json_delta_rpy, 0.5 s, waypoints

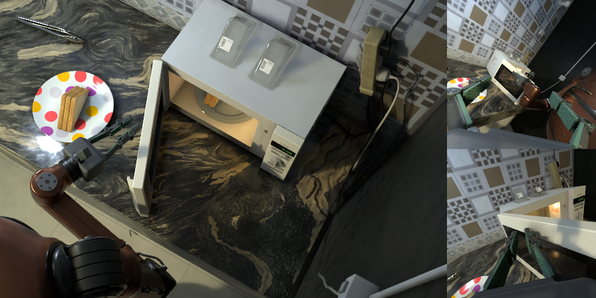R 435 -377 255, 48 -86 -17, -87 -49 0, 20. L 427 82 388, 2 -100 -7, -95 -4 32, 138. Camera -191 -361 1601, 34 -16 -92, -28 -96 7

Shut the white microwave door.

{"right": {"position": {"x": -72.3, "y": -89.8, "z": 0.7}, "rotation": {"roll": -0.4, "pitch": 0.0, "yaw": 3.9}}, "left": {"position": {"x": -0.4, "y": -0.1, "z": 0.1}}}
